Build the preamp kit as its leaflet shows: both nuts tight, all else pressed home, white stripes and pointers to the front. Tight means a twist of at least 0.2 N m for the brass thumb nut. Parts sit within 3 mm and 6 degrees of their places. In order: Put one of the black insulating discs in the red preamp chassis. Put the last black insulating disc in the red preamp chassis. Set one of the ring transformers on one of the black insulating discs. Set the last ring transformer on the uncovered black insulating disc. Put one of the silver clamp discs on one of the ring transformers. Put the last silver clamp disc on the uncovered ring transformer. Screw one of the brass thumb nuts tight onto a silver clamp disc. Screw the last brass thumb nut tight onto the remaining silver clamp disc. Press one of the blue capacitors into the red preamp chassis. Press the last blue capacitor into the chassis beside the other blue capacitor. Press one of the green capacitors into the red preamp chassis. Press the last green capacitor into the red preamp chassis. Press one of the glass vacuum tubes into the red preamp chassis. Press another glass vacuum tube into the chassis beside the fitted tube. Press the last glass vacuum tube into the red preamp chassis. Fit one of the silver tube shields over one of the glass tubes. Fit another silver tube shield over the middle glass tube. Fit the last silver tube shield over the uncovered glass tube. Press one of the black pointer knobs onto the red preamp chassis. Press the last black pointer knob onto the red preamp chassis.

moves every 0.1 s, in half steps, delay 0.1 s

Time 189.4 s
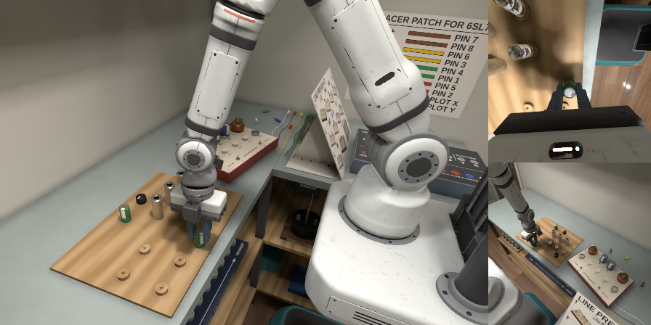C532 R482625372500600500596500472024e519481370

R517470564
R521474584500496500500
R526476594500492500500
R528480598501492499500
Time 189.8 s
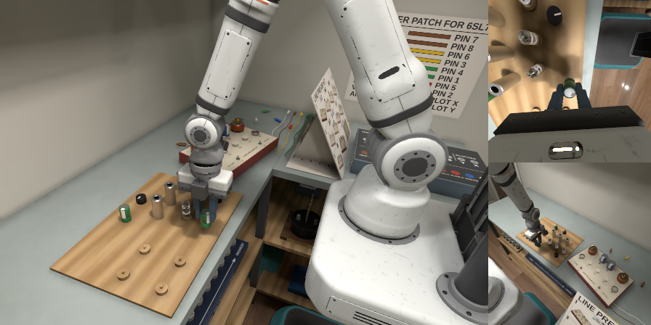C532 R485618384499600499597500474024e526476377

R528482601501492499500
R526484599501492499500
R528484601503492500500
R528484601503492500500
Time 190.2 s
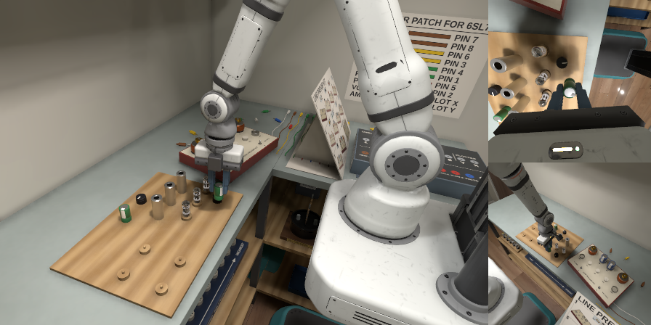C532 R491614406500600499598500480024e532474388

R528486601500492500500
R525488601500492500500
R526488602501492499500
R526488602501490499500
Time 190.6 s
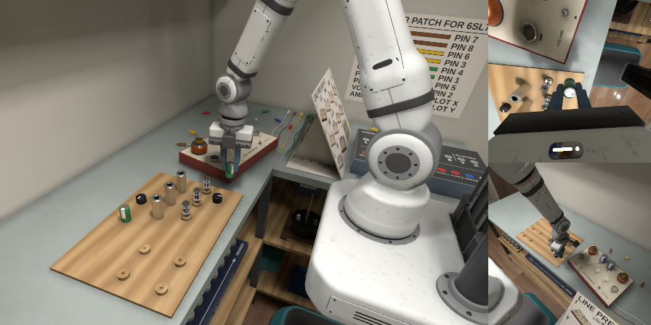C532 R498611427499600499599501486024e538474398

R526490602501490499500
R526490602503492500500
R526492602503492500500
R526492602500492500500
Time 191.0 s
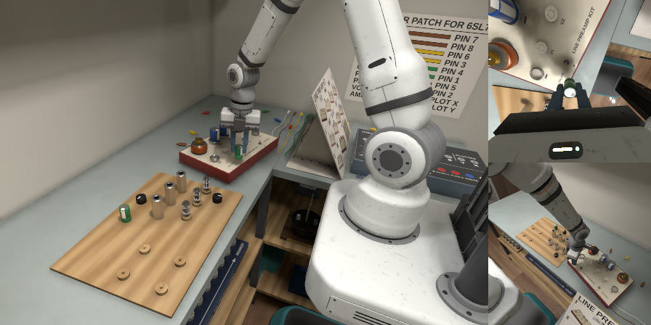C532 R504609450500600500600500493024e542476408

R526492602500492500500
R526494602501492499500
R528496601501492499500
R528498601500492500500
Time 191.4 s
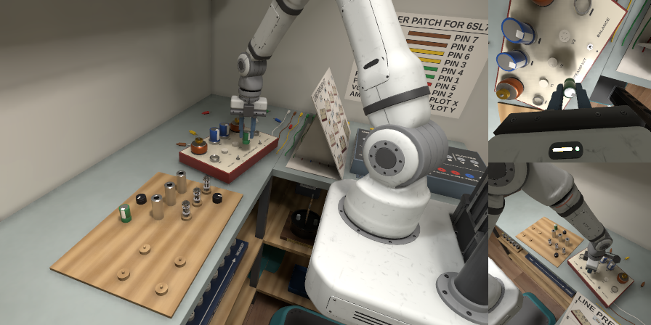C532 R510607472500600499600500499024e545481419

R528500601501494501500
R526504599503494500500
R523510594501494499500
R519516571500496500500
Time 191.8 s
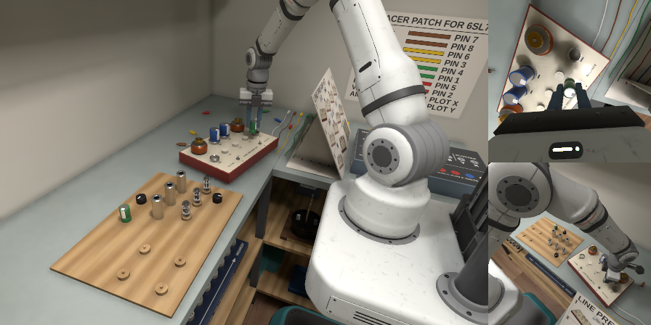C532 R516607493500600500600500504024e547488430

R512520546
R505512521503498500500
hold
hold
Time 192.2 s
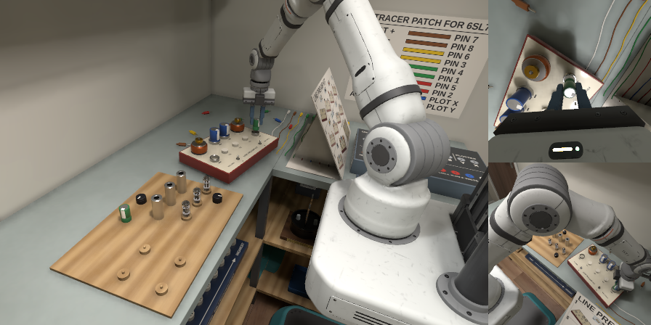C532 R519611505500600500600500506024e548494438

hold
R500512500
R501522501
R501526501
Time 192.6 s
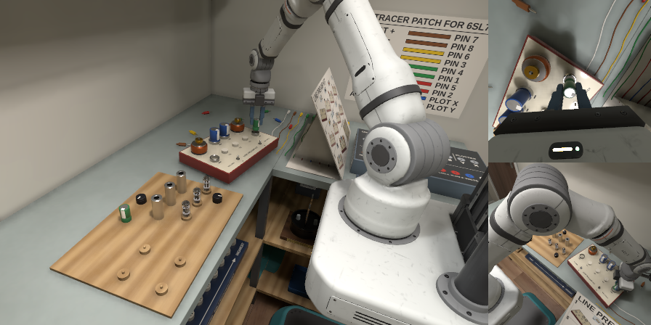C532 R519612505500600500600500507024e548495438

R500524500
R500524500
R500528500
hold
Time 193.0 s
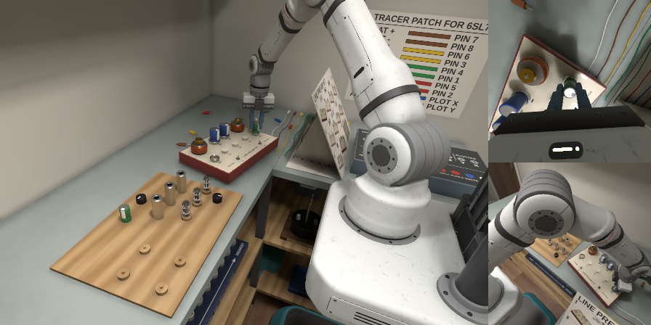C532 R519615505500600501600500507024e547497440

hold
R500506500
R500498500
R500496500
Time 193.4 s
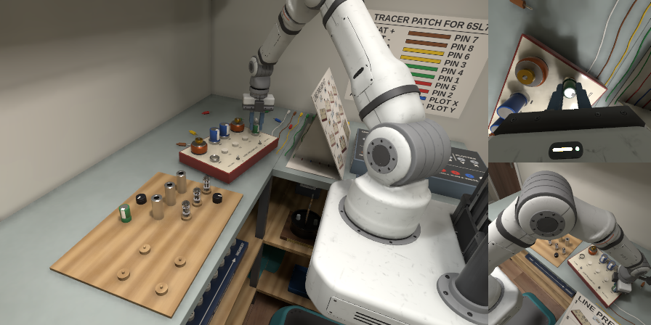C532 R519616505500600501600500507024e547497440

hold
hold
R500496500500500500511
hold
hold
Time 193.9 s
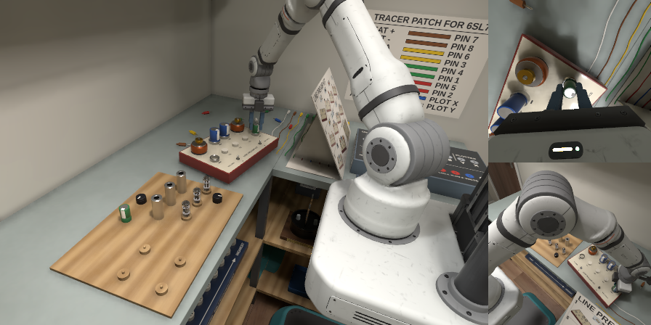C532 R519616505500600500600500507030e547497440

hold
hold
hold
R501482499
R500464497
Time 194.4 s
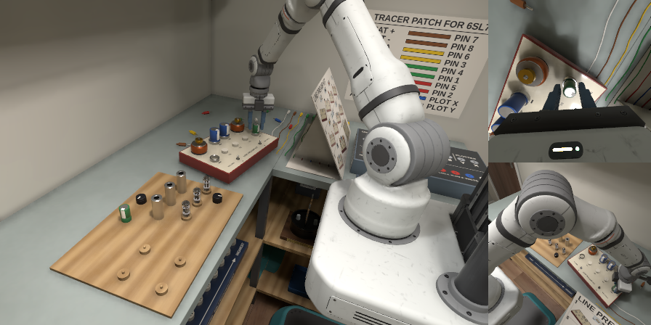C532 R519615505500600500600500507035e547497440

R494462492
R485470478
R466480454
R451486432
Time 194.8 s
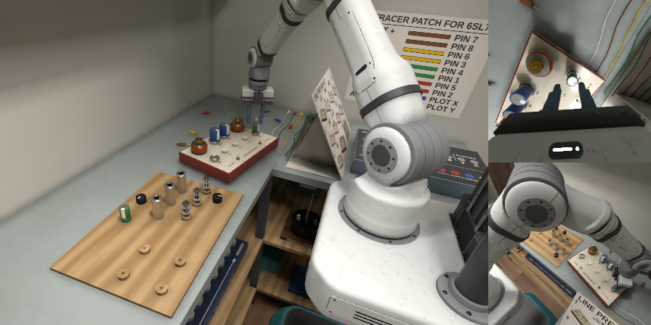C532 R517608501500600500600500507035e548493436

R441490419
R438492417
R439496415
R439498415
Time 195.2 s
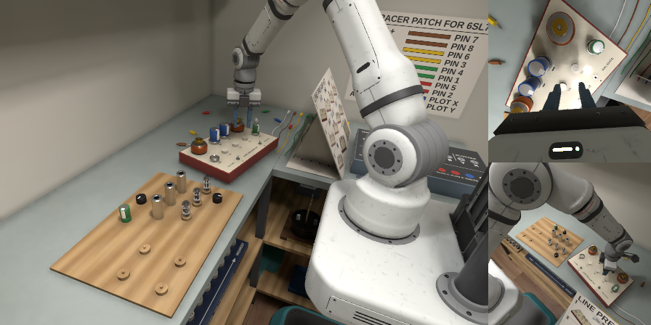C532 R504606484500600501600500507035e542487426

R439500415
R439500415
R439500415
R438500417
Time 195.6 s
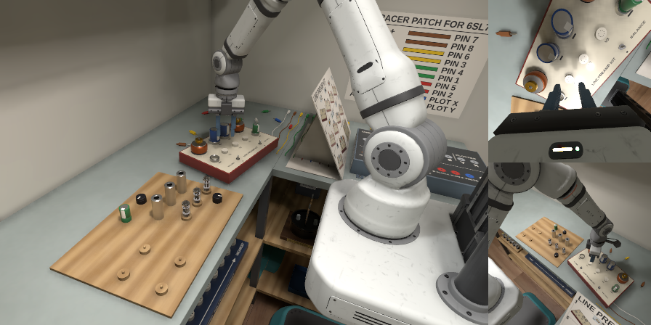C532 R490606466500600501600500507035e536484417

R438502417
R439504415
R439504415
R439504415
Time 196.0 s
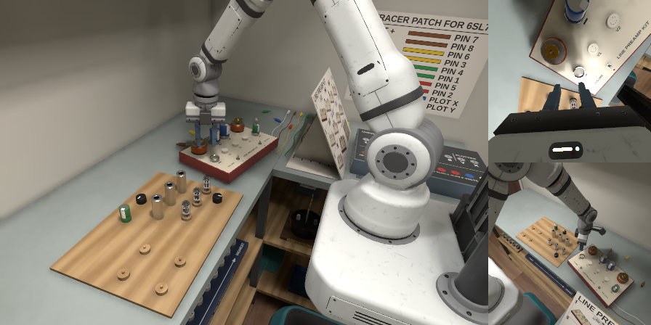C532 R476607447500600501600500507035e529483408

R439504415
R438504417
R438506417
R438506417
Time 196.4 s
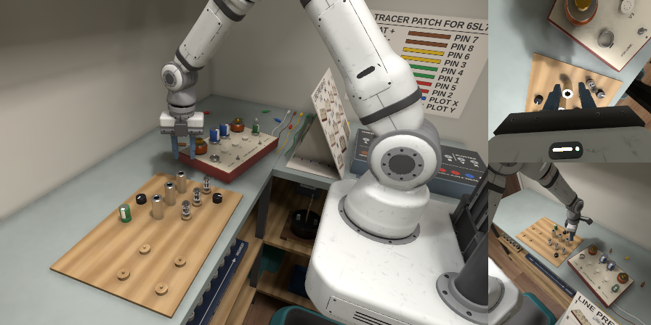C532 R462608429500600501600500507035e522484399

R439508415
R439508415
R438508417
R438512417
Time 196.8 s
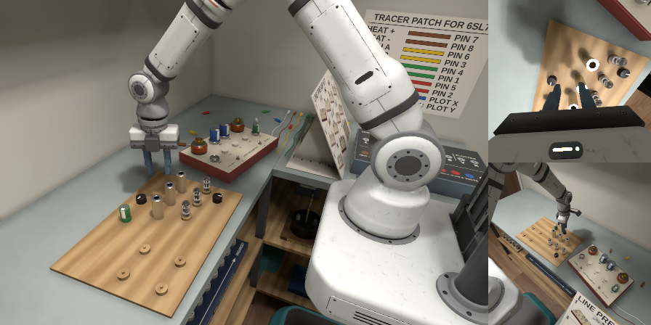C532 R449610411500600500600500507035e514487390

R439514418
R444516422
R457518440
R471518460
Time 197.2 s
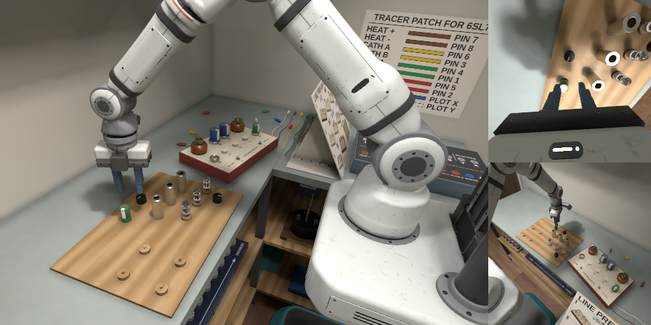C532 R436613394500600500600500507035e506493382

R485512481
hold
hold
hold
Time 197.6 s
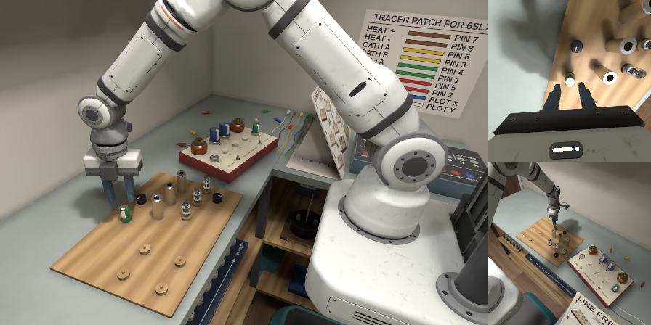C532 R433615390500600500600500507035e503496379

R501514501
R501530501
R501540501
R501540501
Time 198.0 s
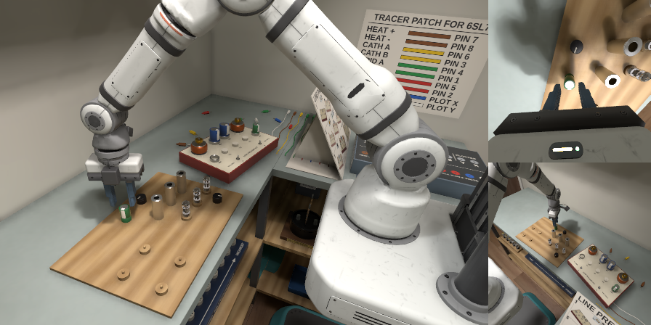C532 R433619390500600500600500507035e502497380

R501532501
R500520500
R500510500
hold
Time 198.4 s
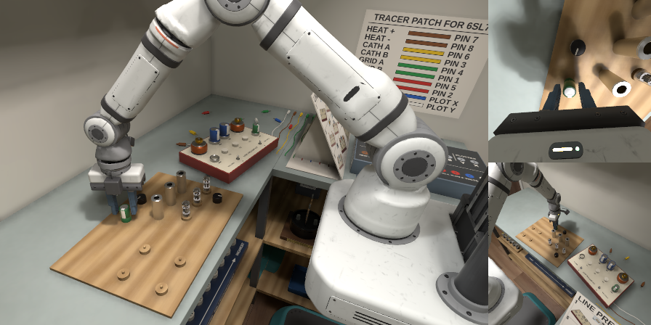C532 R433625390500600500600500507035e499501380

hold
R500498500500500500482
hold
hold
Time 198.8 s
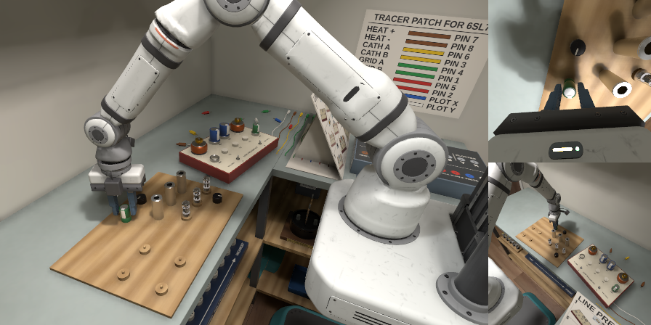C532 R433626390500600500600500507027e499501380

hold
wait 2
R503476503500500500490
R506450508500496500500
R523432529500486500500
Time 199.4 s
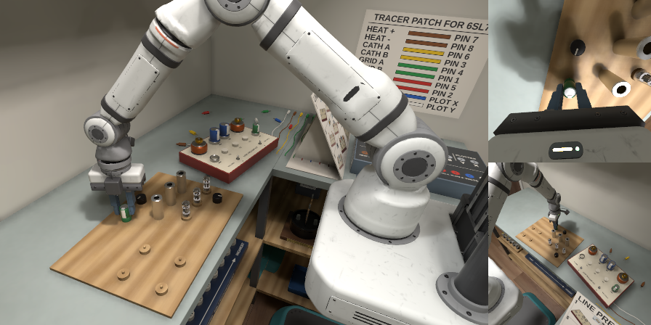C532 R433624390500600500600500507024e500500380

R539432549500476500500
R553444567500468500500
R560458573500464500500
R564470579500462497500
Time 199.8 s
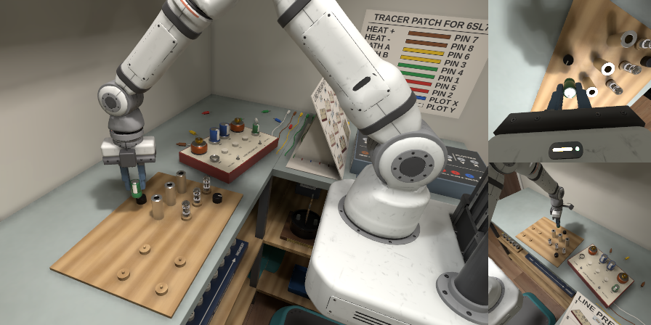C532 R441610400499600500597501523024e509490384

R564478582500464497500
R565486583500464500500
R566490582500464500500
R566496582501462499500
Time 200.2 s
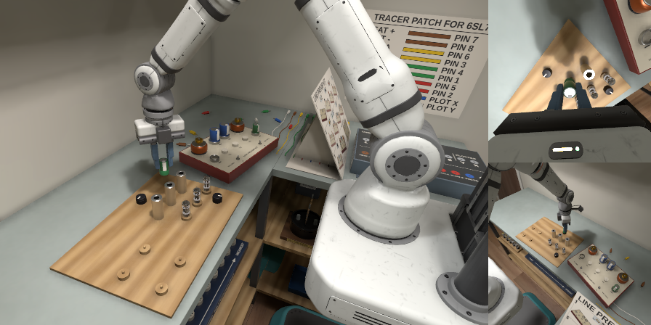C532 R455605418500600499587501549024e519484392

R565500583501462499500
R567504584500464500500
R567506584500464500500
R565512580501464499500
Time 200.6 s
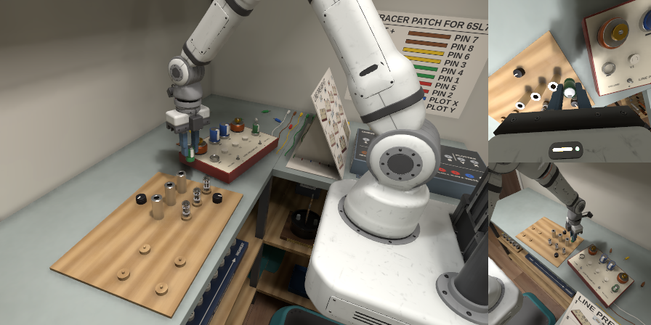C532 R470605436500600499570501571024e526481401

R561518576503466500500
R546522560501478501500
R530522538500490500500
R514516518501496499500
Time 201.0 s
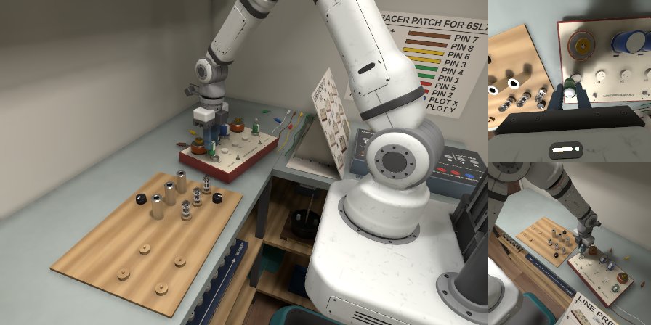C532 R483609452499600500552501585024e531482410

hold
hold
hold
hold
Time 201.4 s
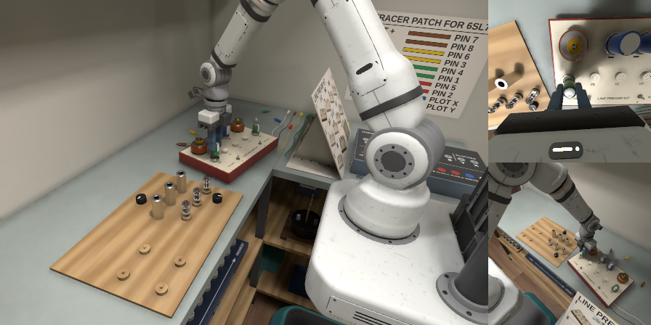C532 R484611454500600500550500586024e531484411

R500510497
R498520496
R497526497
R500524500
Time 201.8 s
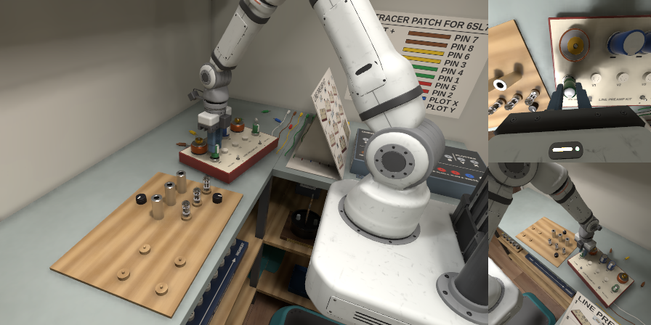C532 R484613453500600500551500586024e530485412

R500524500
R500526500
R500524500
hold
